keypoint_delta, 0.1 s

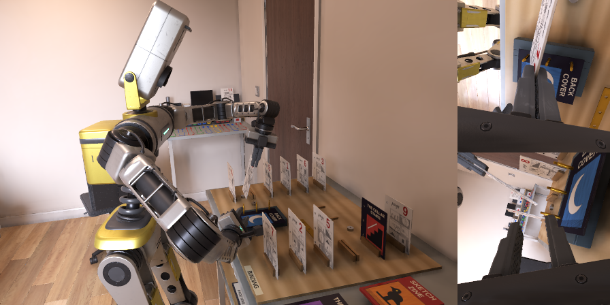R 19 503 1005, 28 -1 96, 48 87 -13, 26. L 76 385 1190, -28 96 -1, 96 28 6, 1. Base. Camera 604, -1 27 96, 100 5 0

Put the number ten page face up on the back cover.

R496494499493491499505484500 L514491456471492492481492494 B500500500
